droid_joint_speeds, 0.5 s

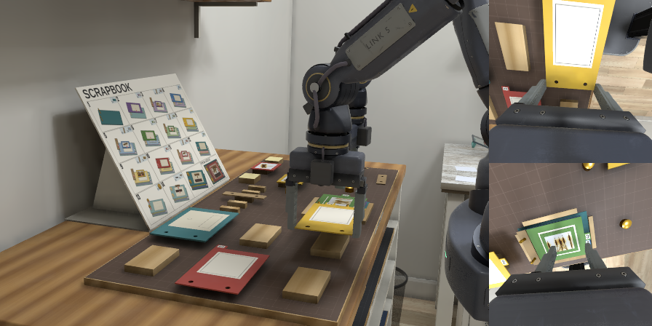R joints -30 30 -1 109 -22 52 52, 388 -48 74, 0 0 -100, -14 -99 0, 56. L joints 7 13 6 120 -28 50 -72, 368 250 71, 0 0 -100, -100 -1 0, 94. Torso joints 495. Base. Camera 190 1128 374, 33 -92 -22, -94 -34 1

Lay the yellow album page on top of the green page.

[0.20, -0.44, -0.39, 0.33, 0.02, -0.08, 0.52, 0.69, -0.48, 0.30, 0.18, -0.14, -0.04, 0.10, 0.68, 0.23, 0.000, 0.000, 0.000, 0.000]
